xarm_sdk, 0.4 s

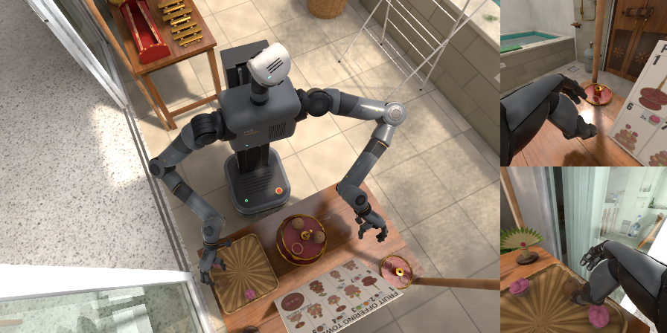R 571 -347 92, 56 20 -80, 53 -83 17, 56, tips 17 10 123, 27 83 125, 6 83 124, -13 40 66. L 612 309 163, 53 -21 -82, -36 -93 0, 57, tips 17 -10 124, 27 -83 125, 6 -83 125, -13 -40 66. Base. Camera 616 -182 1335, -36 8 -93, 28 96 -3
right.set_servo_cartesian([571.4, -347.3, 91.7, 168.3, -35.0, 39.3])
right.set_gripper_position(499)
right.move_thumb(16.9, 10.3, 123.5)
right.move_index(26.9, 83.1, 124.6)
right.move_middle(5.6, 83.2, 124.4)
right.move_ring(-13.1, 40.2, 66.3)
left.set_servo_cartesian([612.5, 308.6, 163.2, -179.8, -34.9, -21.5])
left.set_gripper_position(503)
left.move_thumb(16.6, -9.9, 123.7)
left.move_index(26.9, -83.3, 124.7)
left.move_middle(5.6, -83.1, 124.9)
left.move_ring(-13.1, -40.2, 66.4)
base.move(0.0, 0.0, 0.0)

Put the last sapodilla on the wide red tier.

right.set_servo_cartesian([578.5, -345.6, 81.2, 168.3, -34.9, 39.1])
right.set_gripper_position(500)
right.move_thumb(17.0, 10.3, 123.5)
right.move_index(27.1, 83.8, 124.6)
right.move_middle(5.6, 83.4, 124.5)
right.move_ring(-13.3, 39.7, 65.6)
left.set_servo_cartesian([612.5, 308.5, 163.2, -179.8, -34.9, -21.5])
left.set_gripper_position(504)
left.move_thumb(16.7, -10.6, 123.7)
left.move_index(27.2, -82.6, 124.7)
left.move_middle(5.6, -82.4, 124.8)
left.move_ring(-13.2, -40.2, 66.5)
